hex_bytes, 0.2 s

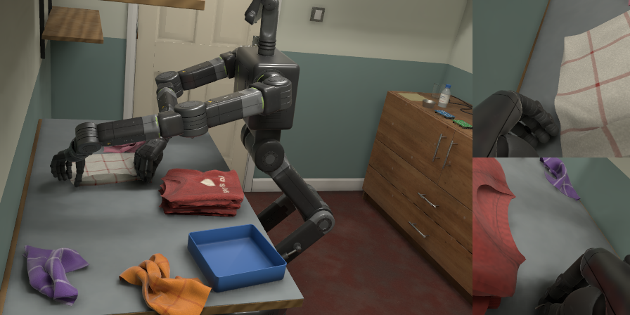R -192 765 1493, -7 99 -16, -41 -17 -89, 0, tips 15 42 126, 20 52 126, 4 50 126, -13 47 121, -28 48 109. L -424 764 1423, -4 100 4, 72 6 -69, 36, tips 15 -21 124, 21 -72 125, 4 -72 125, -12 -73 121, -27 -75 109. Base. Camera 784, 5 40 92, 99 -13 0

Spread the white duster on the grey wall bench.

83082480D800800800FE880080080080080080080080080080080080080080080080C8227DF88A7EB8019D7800800800800800800800800800800800800800800800800800800
